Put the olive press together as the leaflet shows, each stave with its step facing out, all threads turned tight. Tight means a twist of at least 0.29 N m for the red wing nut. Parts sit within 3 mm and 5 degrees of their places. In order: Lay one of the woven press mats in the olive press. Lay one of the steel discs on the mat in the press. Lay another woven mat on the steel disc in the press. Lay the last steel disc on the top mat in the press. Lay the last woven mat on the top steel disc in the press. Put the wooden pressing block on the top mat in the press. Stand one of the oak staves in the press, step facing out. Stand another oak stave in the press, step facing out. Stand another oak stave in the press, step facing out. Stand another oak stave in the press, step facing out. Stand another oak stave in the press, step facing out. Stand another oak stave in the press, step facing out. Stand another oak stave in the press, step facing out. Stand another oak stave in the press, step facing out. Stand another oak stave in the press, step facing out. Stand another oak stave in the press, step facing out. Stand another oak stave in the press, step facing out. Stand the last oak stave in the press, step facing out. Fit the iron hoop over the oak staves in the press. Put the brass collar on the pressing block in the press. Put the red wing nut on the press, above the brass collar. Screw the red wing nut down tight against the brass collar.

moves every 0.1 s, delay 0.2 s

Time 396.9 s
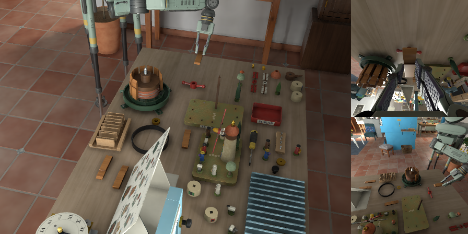C541 R534763686483584449597505476027e456708703

B517461515
B516463514
B514466513
B513468512
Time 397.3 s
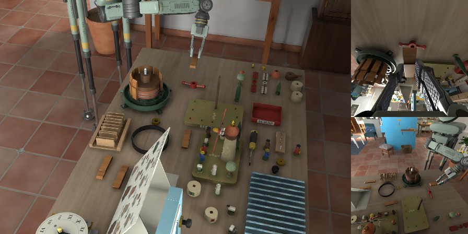C541 R528762678485584448598505481027e448708691

B512471511
B510475509
B509479508
B507484506
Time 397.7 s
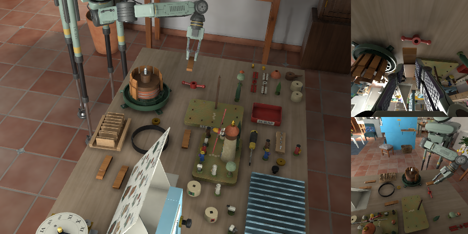C541 R522763671487584448599505485027e442708680

B504489504
B502494502
B501497501
B503497501
